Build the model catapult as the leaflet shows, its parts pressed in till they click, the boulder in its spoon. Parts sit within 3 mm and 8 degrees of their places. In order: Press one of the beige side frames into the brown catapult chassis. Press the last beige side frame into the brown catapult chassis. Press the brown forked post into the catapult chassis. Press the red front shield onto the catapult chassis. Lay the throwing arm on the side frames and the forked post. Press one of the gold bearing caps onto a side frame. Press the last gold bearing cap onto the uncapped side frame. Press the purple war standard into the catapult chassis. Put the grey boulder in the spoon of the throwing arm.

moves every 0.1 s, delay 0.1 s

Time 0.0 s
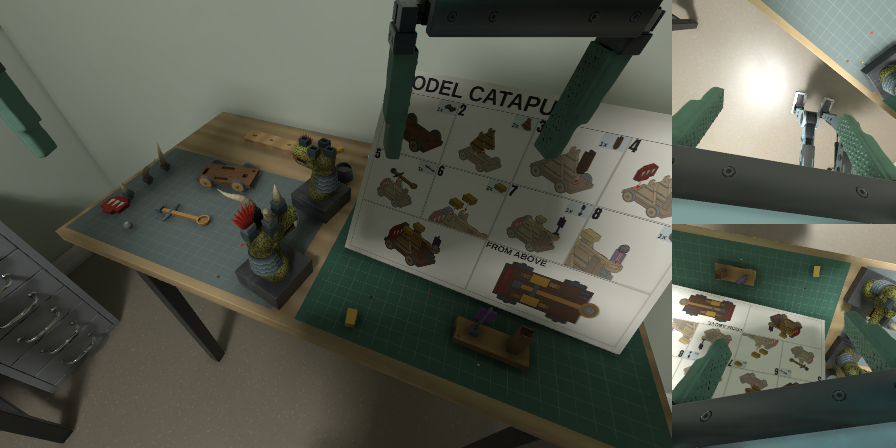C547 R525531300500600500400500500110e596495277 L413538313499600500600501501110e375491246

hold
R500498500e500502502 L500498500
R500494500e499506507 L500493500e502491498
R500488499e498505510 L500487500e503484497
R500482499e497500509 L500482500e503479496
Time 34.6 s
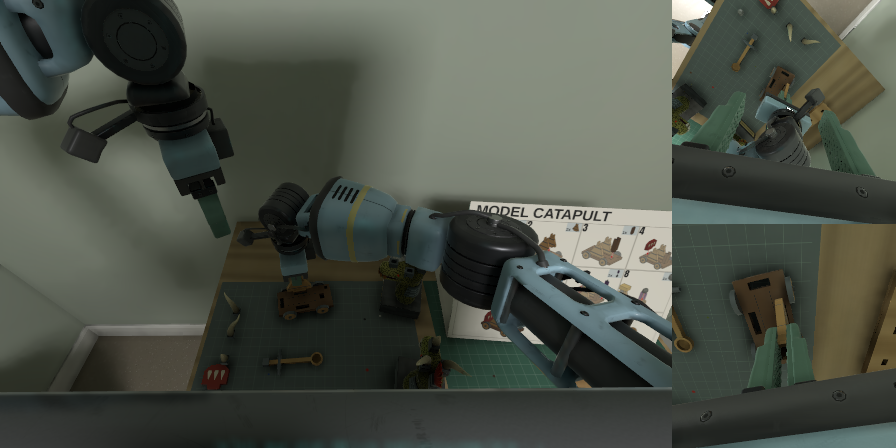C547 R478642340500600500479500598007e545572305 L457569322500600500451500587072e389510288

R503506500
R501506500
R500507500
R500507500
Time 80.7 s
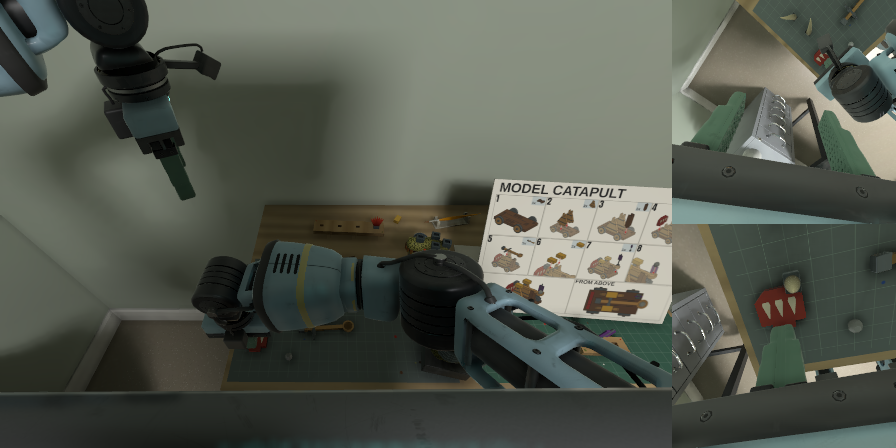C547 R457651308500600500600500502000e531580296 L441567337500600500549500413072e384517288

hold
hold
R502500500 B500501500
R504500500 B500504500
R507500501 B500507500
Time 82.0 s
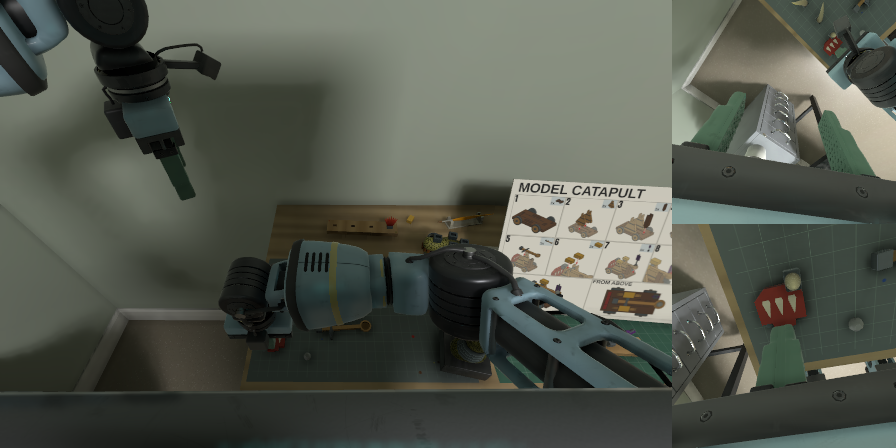C547 R467651308500600500600500502000e542581299 L441567338500600500549500413072e385517288

hold
hold
hold
hold
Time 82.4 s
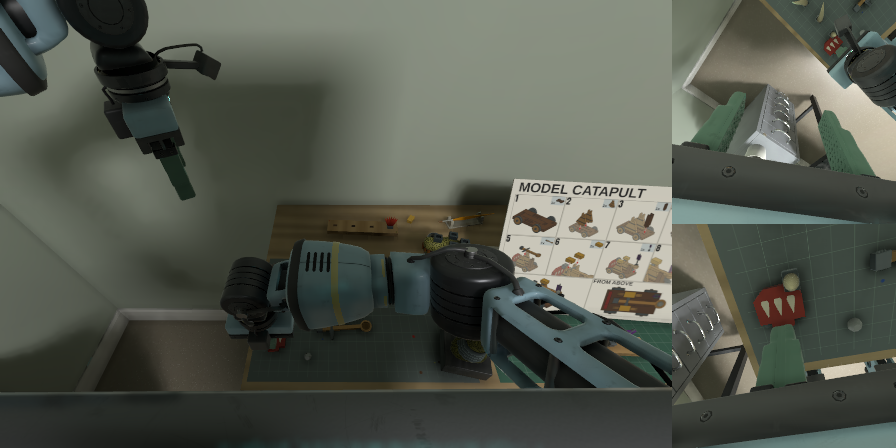C547 R467651308500600500600500502000e542581300 L441567337500600500549500413072e384517288

R500500500500500500540
R500500500500500500540
R500500500500500500540
R500500500500500500540
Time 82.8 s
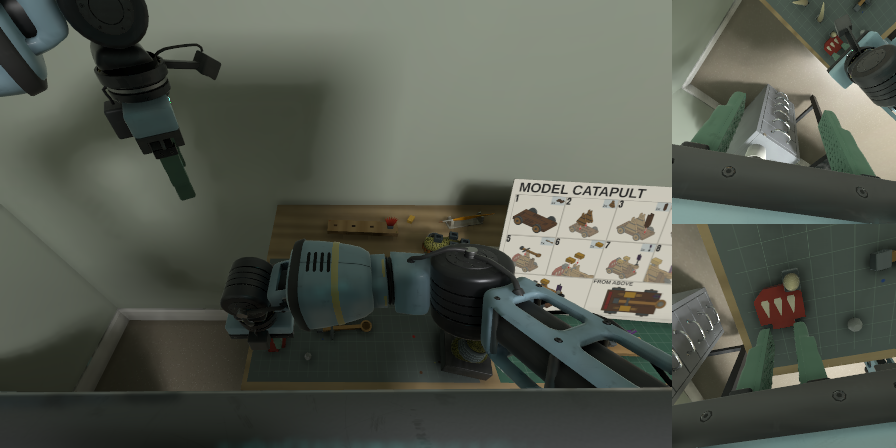C547 R467651308500600500600500502028e542581300 L441567337500600500549500413072e384517288

R500500500500500500530
hold
hold
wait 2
R500504503
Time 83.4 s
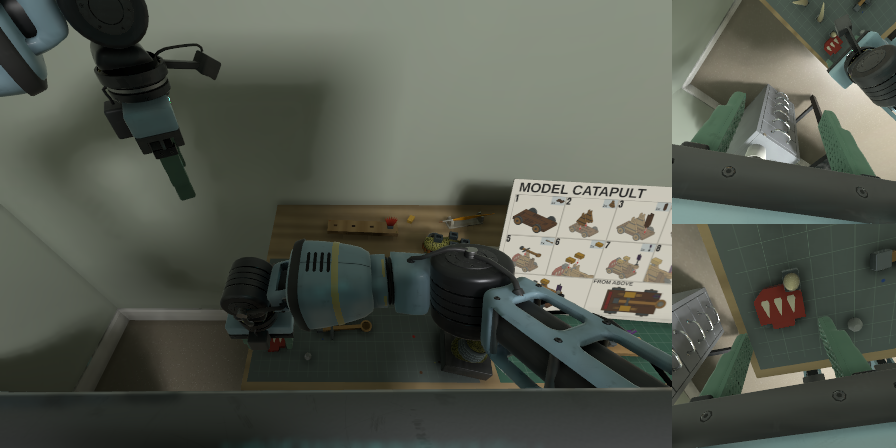C547 R467651308500600500600500502065e542581300 L441567337500600500549500413072e384517288

R499508506
R499512506
R499514505
R500512503500501500500
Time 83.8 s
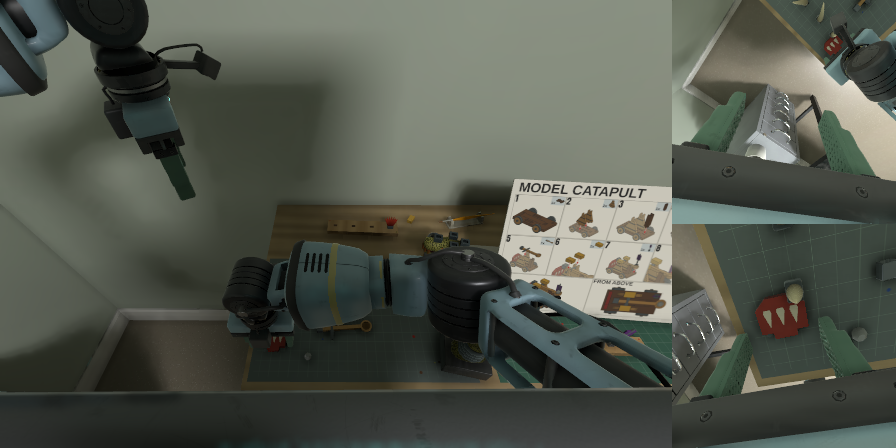C547 R467654310500600500600500502065e541582299 L441567338500600500549500413072e384517288

R500508501
R500505500
hold
hold
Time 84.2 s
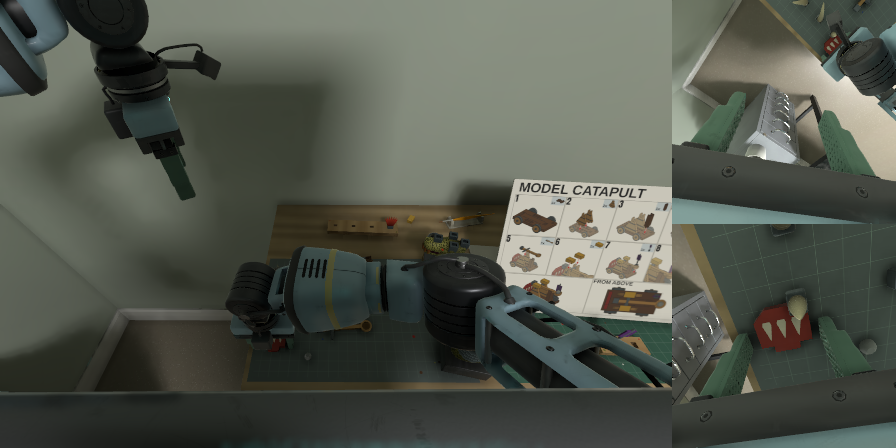C547 R466658311500600500600500501065e540584298 L441567337500600500549500413072e384517288

hold
R500500500500500500460
R500500500500500500460
R500500500500500500460
R500500500500500500460
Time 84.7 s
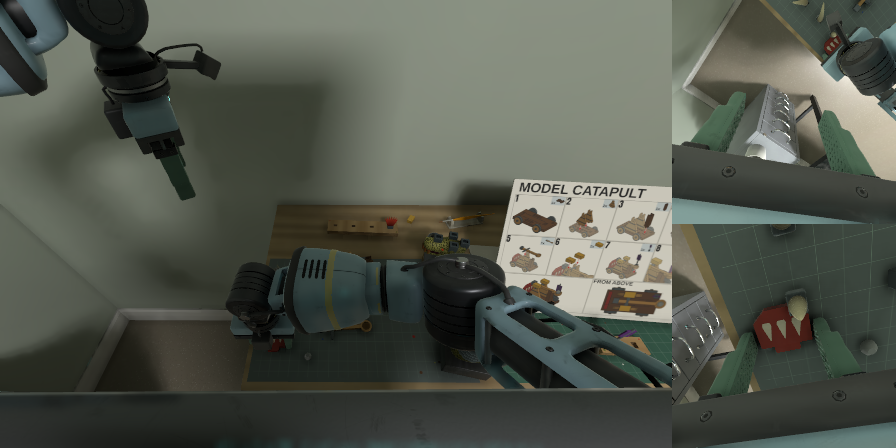C547 R466658311500600500600500501048e540584297 L441567338500600500549500413072e384517288

R500500500500500500490
R500500500500500500490
R500500499500500500490
R500500496
R501500494
R501500494
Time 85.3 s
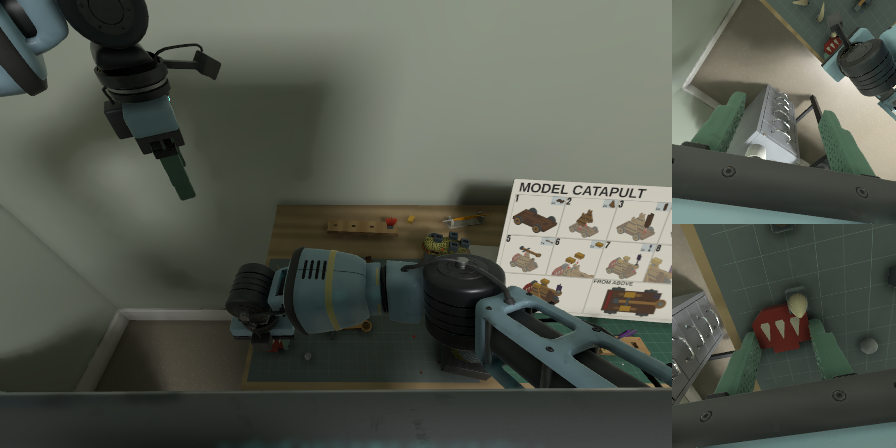C547 R466658310500600500600500501047e540584297 L441567337500600500549500413072e384517288

R500499495
hold
R500500500
hold
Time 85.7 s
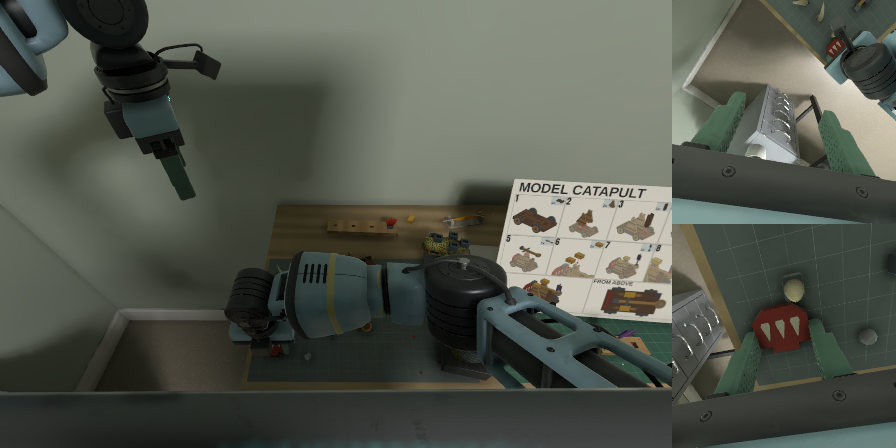C547 R467658308500600500600500501047e540584297 L441567337500600500549500413072e384517288

hold
R500491499 L504505499497498498460
R500480498 L509510498494495496460
R501468498501499500500 L516518497490492494462
R502461498501498500500 L523525496487488491500
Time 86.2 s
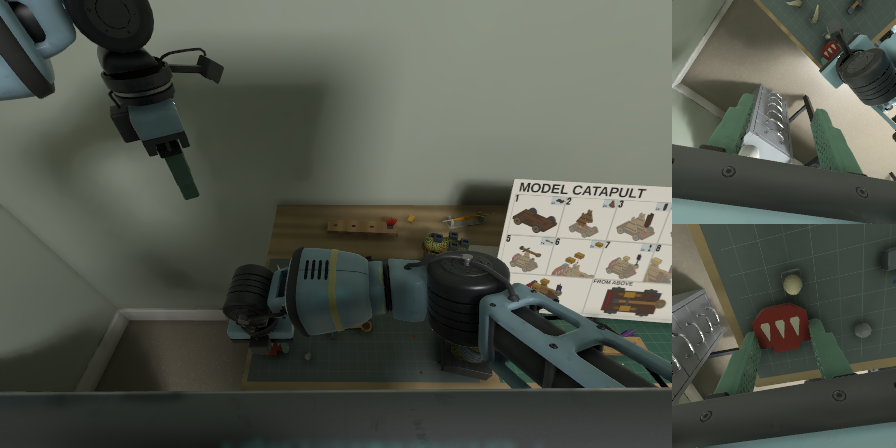C547 R467654308500600500600500501047e541583299 L443569337503600495552494414049e385518289

R505463501504494500500 L530532496483485487500
R508469506508489500500 L536536495481482483500
R512475512511484501500 L539538496481481481500e506534511
R515480516514480503500 L539537497482481480500e503535507
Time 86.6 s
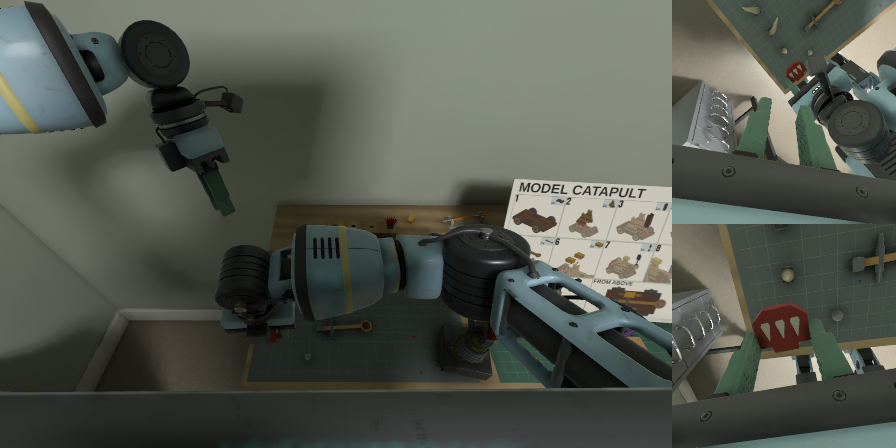C547 R469638308499600507599500511047e546575304 L456583335525593474565464433026e389529295

R517481519517475506500 L536535497485482480500e500537503
R519480521519472507500 L533531497489485483500
R519477522518472510500 L527524495494490488500
R518478519517472512500 L521521493497495493500
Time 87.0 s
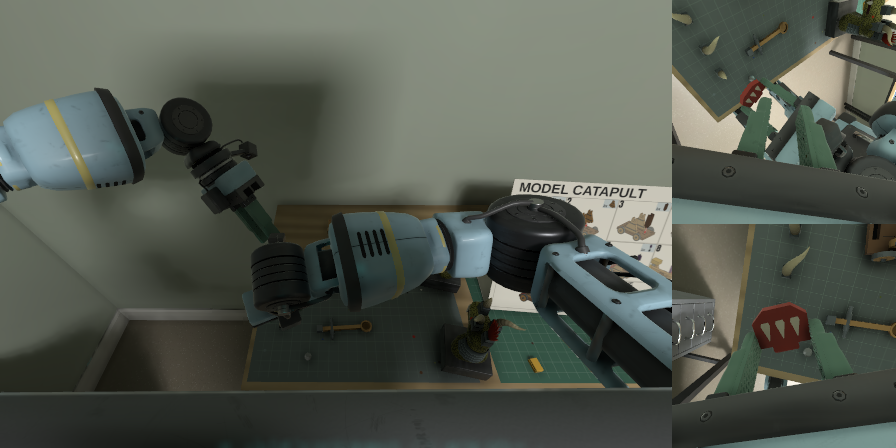C547 R476629317485594529589500546047e561567308 L472598334557574465564433462026e390544297

R516479517515474512500 L515516494499498497500
R514481514512477512500 L510511495
R512483512509480511500e542490491 L505506497
R509487510507484509500e533490492
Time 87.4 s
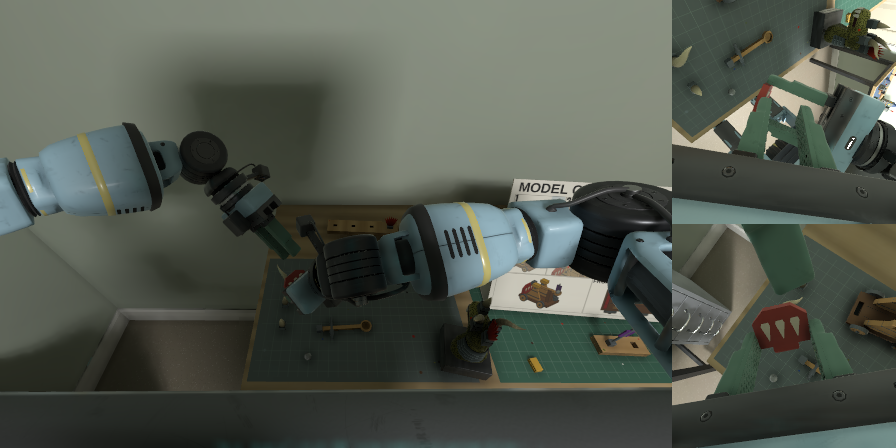C547 R483620324455581537564500577047e584562307 L479605332563570466561428467026e391550298

R506491507505489507500e523493493
R504494504503492505500
R502496502501496503500
hold
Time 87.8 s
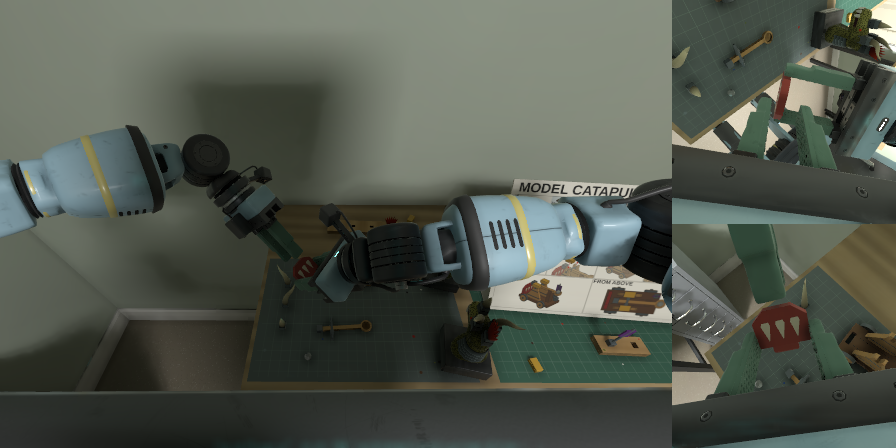C547 R486615327440572534548499588047e595558304 L479606332563570466561428467026e392551298

hold
R500500500500500500500
hold
L504503499500499500500
L508508498
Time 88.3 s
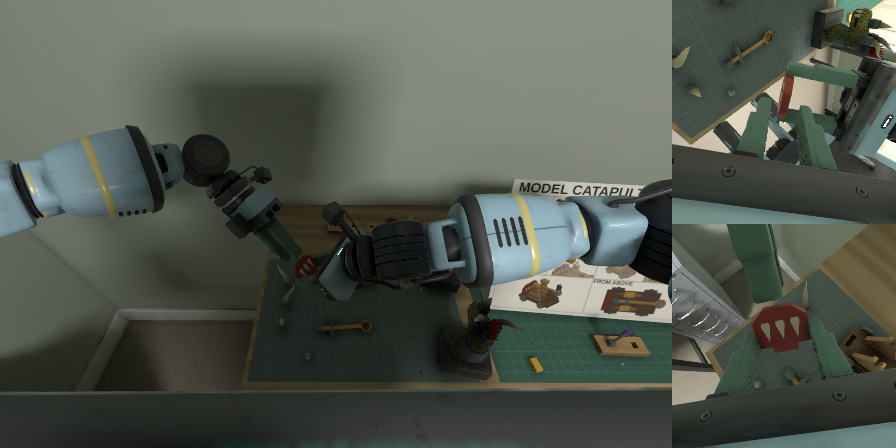C547 R487615328438572533547500588047e595558303 L479606332563570466561428467026e392551298

L510511496499499501500
L510511495
L509509495500500500500
L506506496e503500502
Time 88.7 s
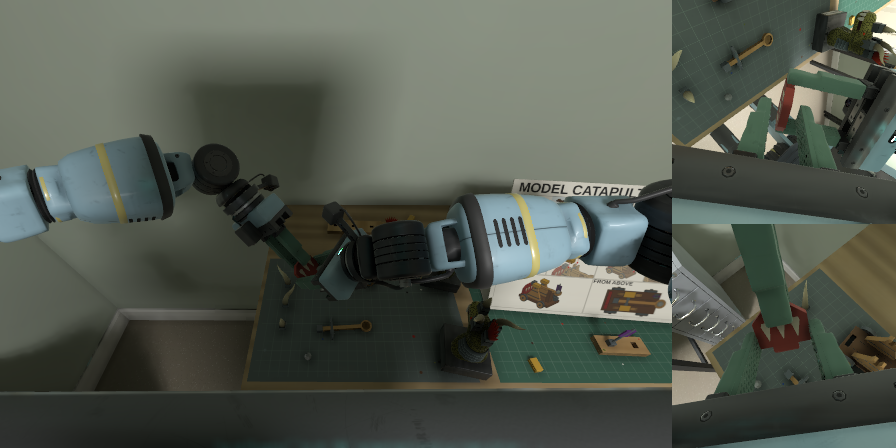C547 R487615328439572533547500588047e595558303 L483610330563570466562429468026e394553299

L503503498
hold
hold
L500500500500500500475
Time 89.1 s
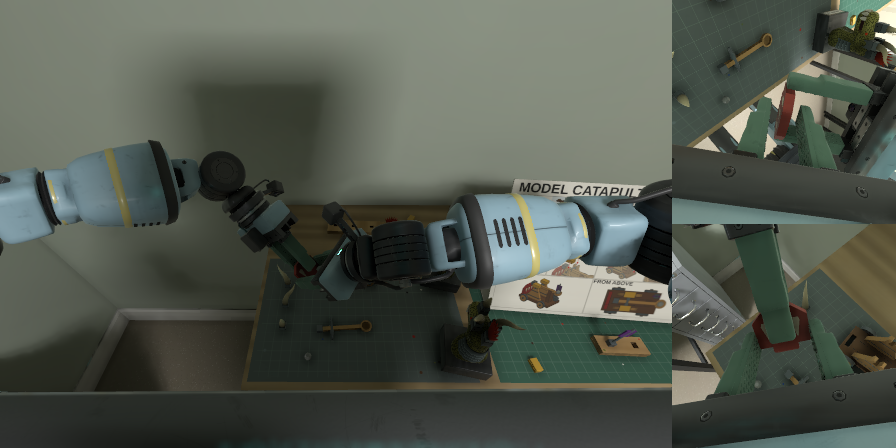C547 R487615327438572533547500588047e595558303 L485612329563570466562429468026e395553299

hold
hold
hold
hold
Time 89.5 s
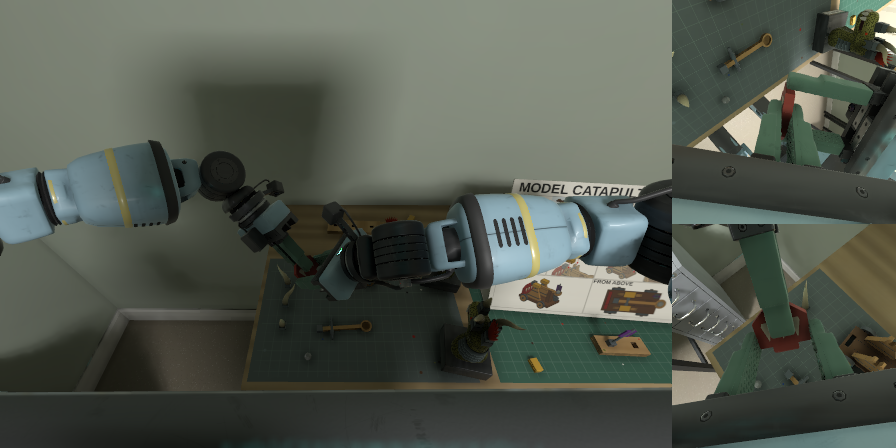C547 R487615327439572533547500588047e595558303 L485612329563570466562429468007e395553299

hold
R500500500500500500517
hold
hold
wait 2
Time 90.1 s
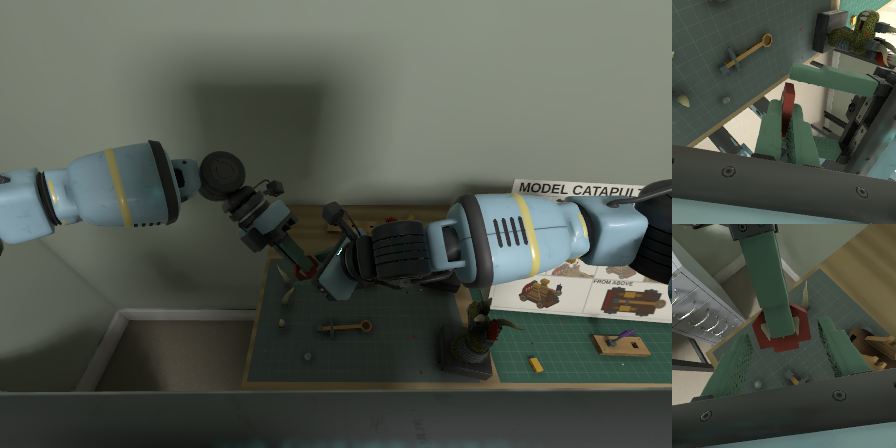C547 R487615327439572533547500588064e595558303 L485612329563570466562429468007e395553299

hold
R503497498 L497497502
R508491496 L492492504
R513487491500499500460 L491491507501498502500
R517487484500497499460 L495496510502495505500
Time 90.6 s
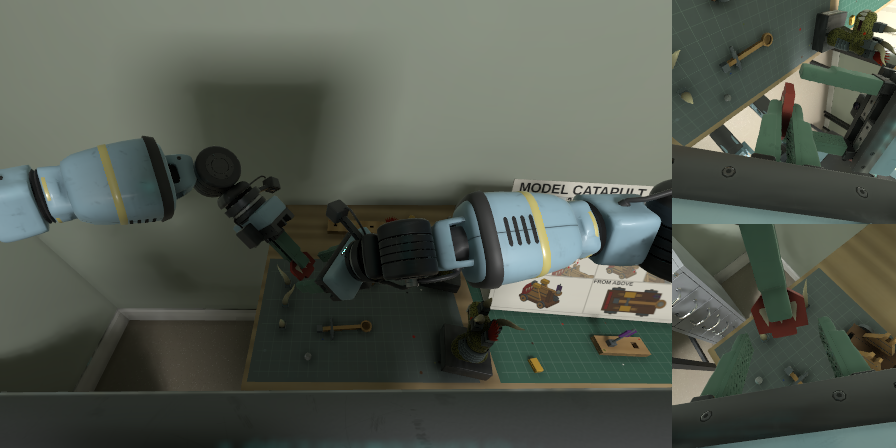C547 R489612326438572533547500588062e597557303 L483609330563570467563429468007e394552299

R517491481499496498460 L503506513504491510500
R516498483498497498460 L511516516506487515500
R519506489498498498500e515494492 L516524520507482520500e530476516
R527512499499501498500e519496488 L519529522507478525500e547471521
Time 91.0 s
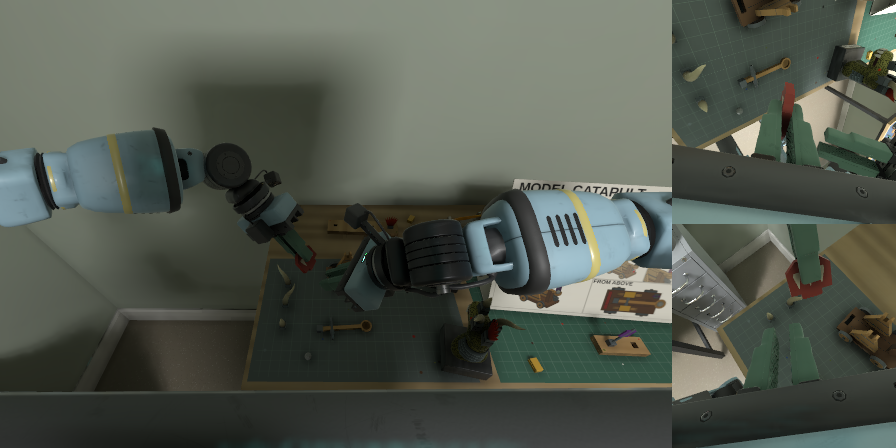C547 R496610319439574529543501590005e605553299 L485614337553582481579443476007e397547301

R535517510499504498500 L520530523505477527500e562474521
R541522518499506498500 L519530522503477527500
R539523526499505498500 L516528519501479525500
R532522532499502498500 L513527514499483520500
